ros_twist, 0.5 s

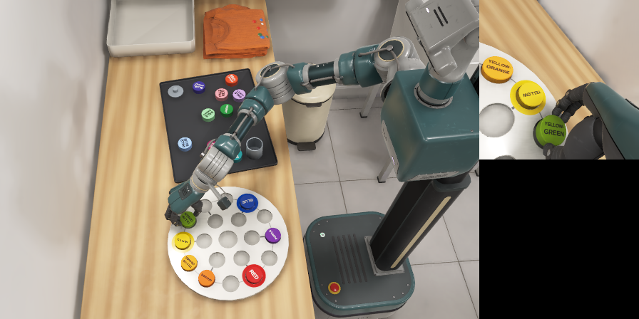R 629 19 42, 0 0 -100, 95 30 0, 37, tips 15 20 124, 24 73 125, 6 71 125, -10 43 56, -22 42 51. Base. Camera 532 599 1232, -5 -54 -84, -99 11 -1

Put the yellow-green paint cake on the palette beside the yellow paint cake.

twist: {linear: {x: 0.000, y: 0.000, z: -0.022}, angular: {x: 0.00, y: 0.00, z: 0.00}}
gripper: {position: 0.022}
thumb: {thumb_x: 0.000, thumb_y: 0.004, thumb_z: -0.001}
index: {index_x: 0.002, index_y: 0.000, index_z: 0.000}
middle: {middle_x: 0.000, middle_y: 0.000, middle_z: 0.000}
ring: {ring_x: 0.000, ring_y: 0.000, ring_z: 0.000}
little: {little_x: 0.000, little_y: 0.000, little_z: 0.000}
cmd_vel: {linear: {x: 0.000, y: 0.000}, angular: {z: 0.000}}
